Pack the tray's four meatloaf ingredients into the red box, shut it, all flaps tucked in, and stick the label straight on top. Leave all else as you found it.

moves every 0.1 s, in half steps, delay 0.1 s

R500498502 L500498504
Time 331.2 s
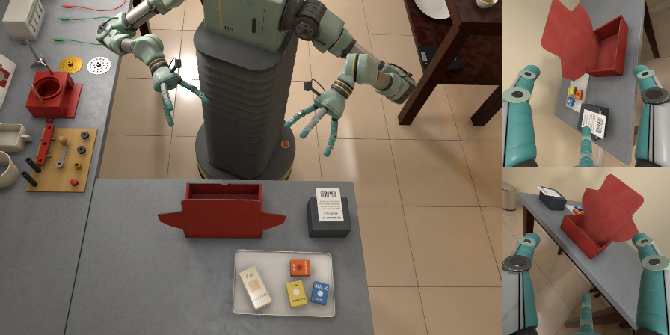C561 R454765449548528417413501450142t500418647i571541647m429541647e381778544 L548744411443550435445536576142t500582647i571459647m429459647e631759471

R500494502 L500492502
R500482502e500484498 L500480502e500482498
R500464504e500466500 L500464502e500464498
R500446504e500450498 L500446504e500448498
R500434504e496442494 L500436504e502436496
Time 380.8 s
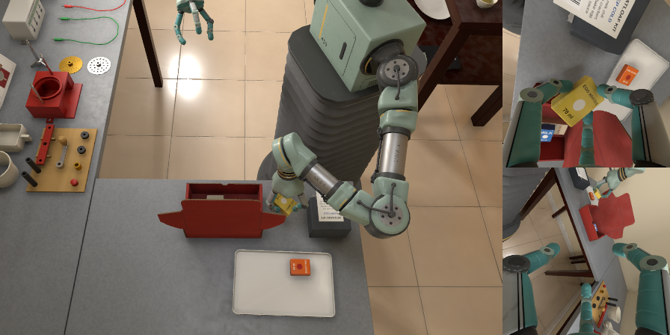C561 R465741506523547415425452454088t500447647i545526647m455526647e507732596 L533775373509598482582482445046t500527644i530486646m470486646e584722342

L422502517502460486500
L424506513502460484500
L426512511502460484500
L428518507502460482500e413504549
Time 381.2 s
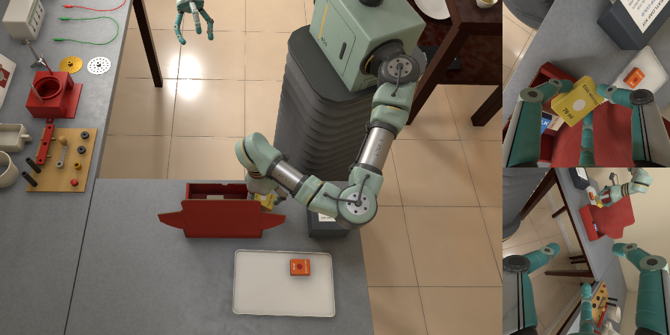C561 R465741506523547415425452454088t500447647i545526647m455526647e507732596 L518776376523597487591474467046t500527644i530486646m470486646e566719348

L432526503500462482500e421514553
L438534499500464482500
L450548497500470486500
L464560495500478490500
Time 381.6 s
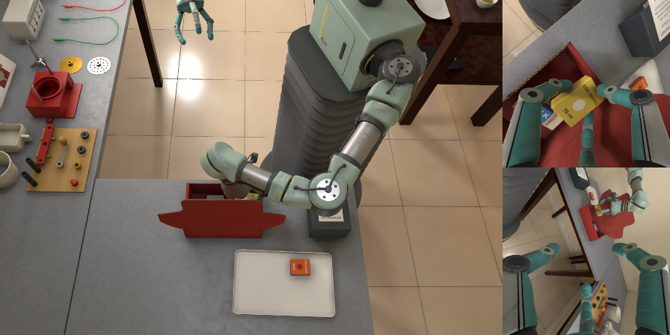C561 R465741506523547415425452454088t500447647i545526647m455526647e507732596 L506780377536593496592463490046t500527644i530486646m470486646e551720357

L482574496500488496500
L496578498
L502572498
L504556498
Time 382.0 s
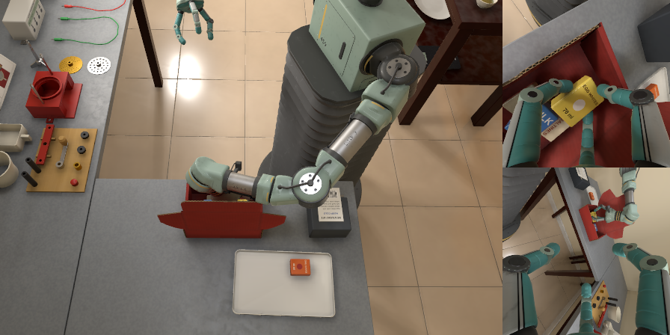C561 R465741506523547415425452454088t500447647i545526647m455526647e507732596 L501795377541591500591459500046t500527644i530486646m470486646e545731365

L502534500
L502518500i490502497
L502506500t500504501i494500499m506500499
Lt500510502i501496500m500496500
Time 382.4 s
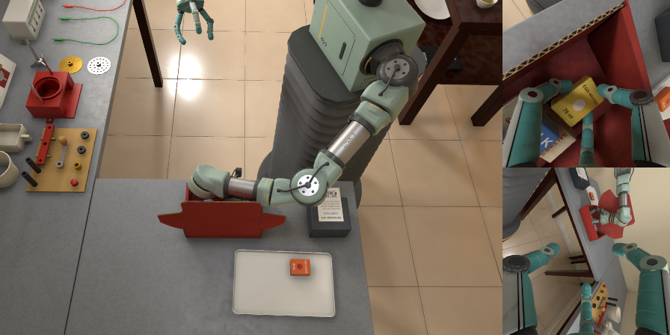C561 R465741506523547415425452454088t500447647i545526647m455526647e507732596 L500802377541591500591459499046t500527644i530486646m470486646e545734366

Lt500514502i506493501m495494501
Li506493501m494494501
Li505495501m494495501
Li502498500m497498500
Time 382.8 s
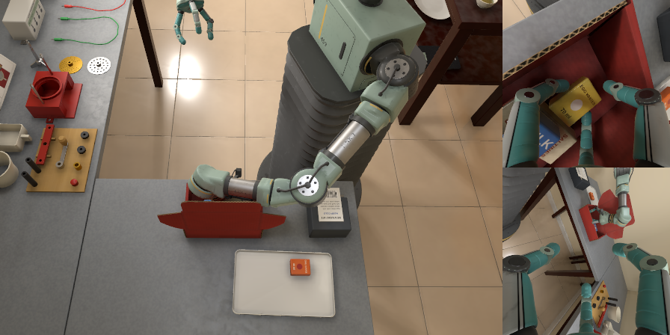C561 R465741506523547415425452454088t500447647i545526647m455526647e507732596 L500802377541591500591459499062t500539646i534481647m466481647e545734366

Lm500499500
hold
L504498498
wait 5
L504498498
hold
hold
L504484500
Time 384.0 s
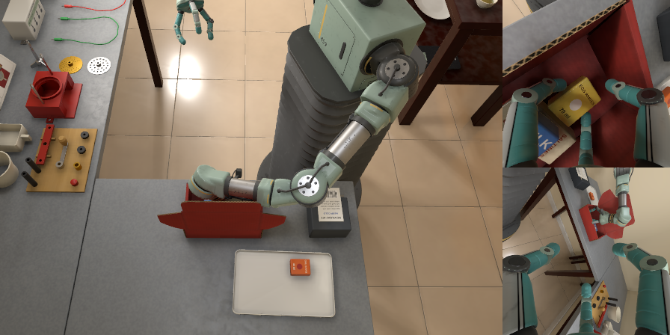C561 R465741506523547415425452454088t500447647i545526647m455526647e507732596 L501802377541591500591459499067t500541646i536479647m464479647e546734366

L504468500
L508440500
L516420502498498502500t500505501i504498500m496498500e508454472
L536410507494496508500t500512501i510495500m490495500
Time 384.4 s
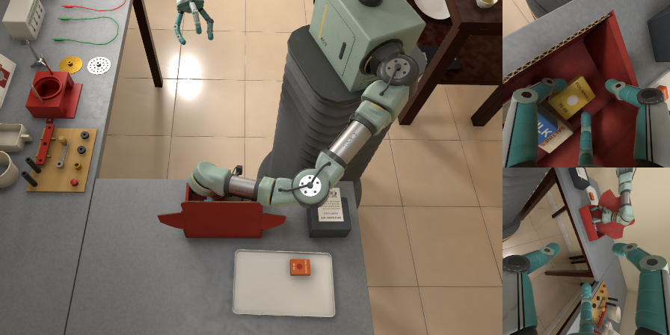C561 R465741506523547415425452454088t500447647i545526647m455526647e507732596 L501793377540592499592460500068t500542646i537479647m464478647e547728363

L560414513492494514500t500511500i509495500
L588426518490490520500
L606440520488488524500
L618458518486486526500e599474442
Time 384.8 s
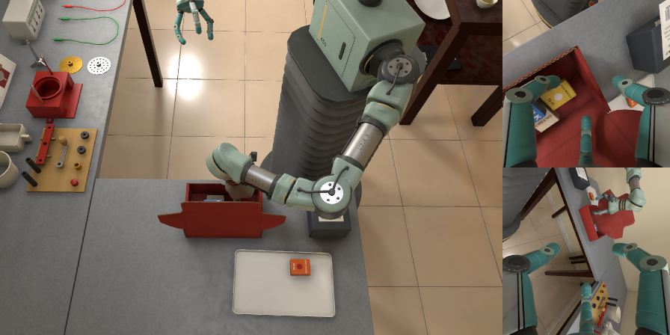C561 R465741506523547415425452454088t500447647i545526647m455526647e507732596 L514780380529595495595471507089t500553646i545474647m455474647e560719350

L622470512486486526500e607484448
L622482496486484524500e611490456
L618488480486484524500
L607492456486484522500
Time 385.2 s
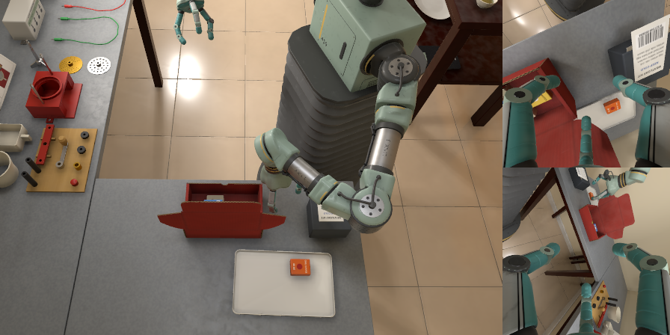C561 R465741506523547415425452454088t500447647i545526647m455526647e507732596 L533776380516598488598486517089t500553646i545474647m454474647e575716343

L593496434486484520500
L574500411484484516500
L560506399484484512500
L542510391484486510500
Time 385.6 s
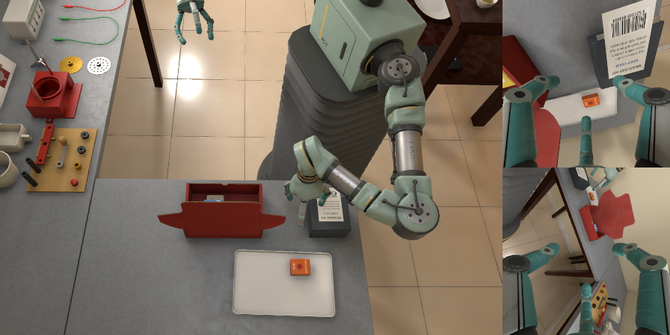C561 R465741506523547415425452454088t500447647i545526647m455526647e507732596 L549775368506598479596500527089t500553646i545474647m454474647e599714339

L528516386482484510500
L512524386482484510500
L498530388482484510500
L482534396482484512500
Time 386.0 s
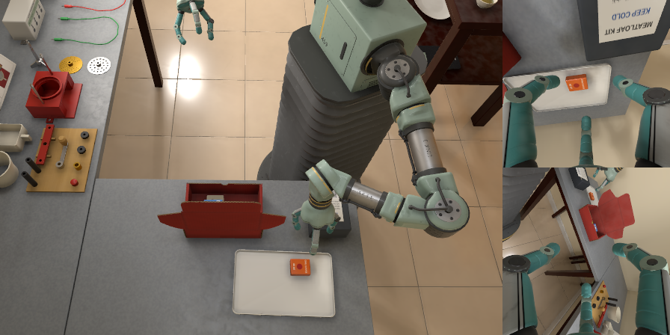C561 R465741506523547415425452454088t500447647i545526647m455526647e507733596 L553779347503595469593509536089t500553646i545474647m454474647e615711339

L470536407484484512500
L467532431488486510500
L475522456490492508500
L486510478494496504500
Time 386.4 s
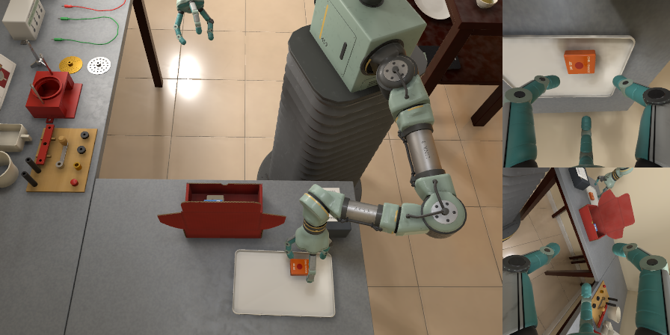C561 R465741506523547415425452454088t500447647i545526647m455526647e507733596 L548786330500592461588518544089t500553646i545474647m454474647e615713339

hold
hold
hold
hold
hold
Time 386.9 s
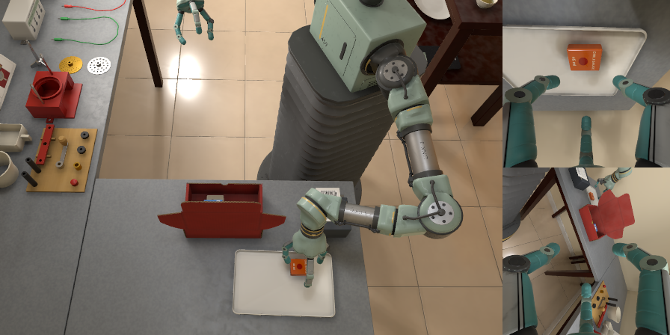C561 R465741506523547415425452454088t500447647i545526647m455526647e507732596 L547787328500591459587520544089t500553646i545474647m454474647e614714339

hold
L500498502
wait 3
L500508502
L500522502
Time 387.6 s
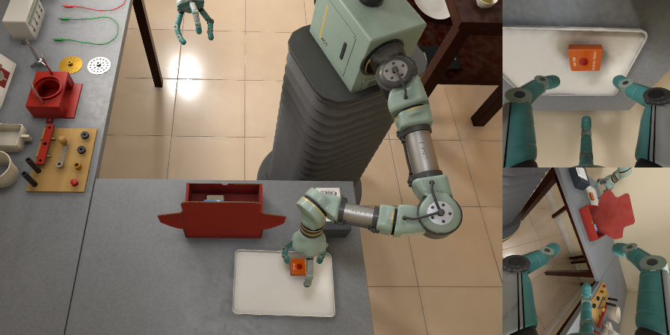C561 R465741506523547415425452454088t500447647i545526647m455526647e507733596 L546787328500591459587520544089t500553646i545474647m454474647e614715339

L502544502
L502558502
L502558500
L502550502
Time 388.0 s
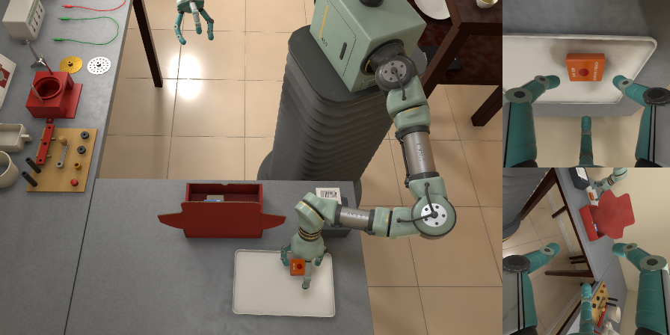C561 R465741506523547415425452454088t500447647i545526647m455526647e507733596 L546795329500591459587520545089t500553646i545474647m454474647e612717340

L502534500
L502520502
hold
hold
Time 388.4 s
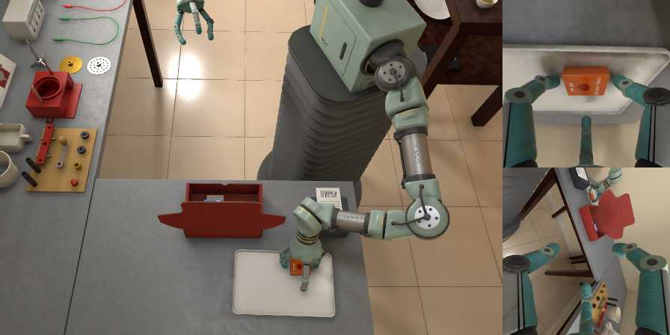C561 R465741506523547415425452454088t500447647i545526647m455526647e507733596 L546802329500591459587520544089t500553646i545474647m454474647e611721340

hold
Lt500495500i496502500m503502500
Lt500488500i490506500m510506500
Lt500488500i490506500
Lt500489500i490506500m510506500
Lt500497499i496503499m504502499
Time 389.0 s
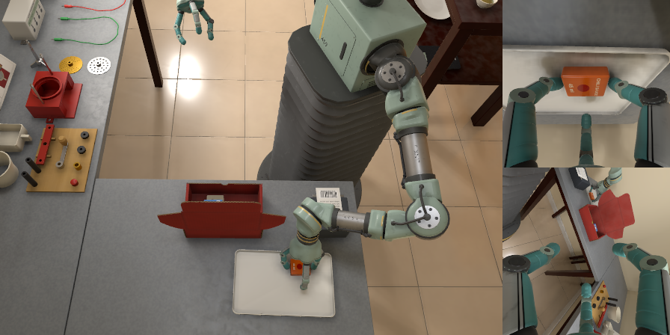C561 R465741506523547415425452454088t500447647i545526647m455526647e507733596 L546802329500591459587520544072t500543646i538478647m461478647e611721340

Lt500495499i492505498m507504498
Lt500492498i489508497m509505497
Li490507498
Lt500489498i490509498m507504499
